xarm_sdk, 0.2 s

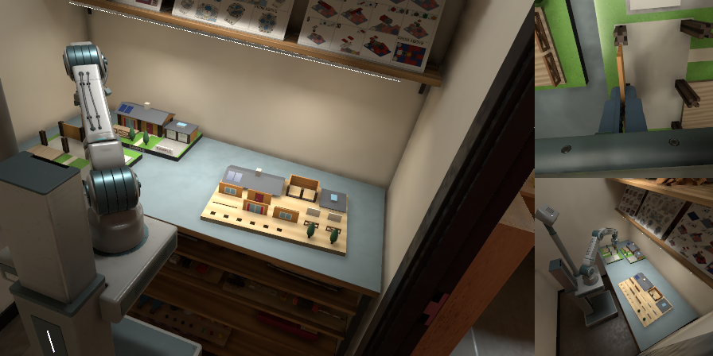R 527 454 139, 0 5 -100, -100 -3 0, 3. Base. Camera -572 -520 854, 82 17 -55, 29 -94 15
arm.set_servo_cartesian([527.5, 454.4, 139.1, -179.9, 2.6, -88.4])
arm.set_gripper_position(23)
base.move(0.0, 0.0, 0.0)

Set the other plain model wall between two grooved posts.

arm.set_servo_cartesian([527.2, 453.7, 136.8, -179.9, 2.6, -88.5])
arm.set_gripper_position(0)
base.move(-0.1, 0.0, 0.0)
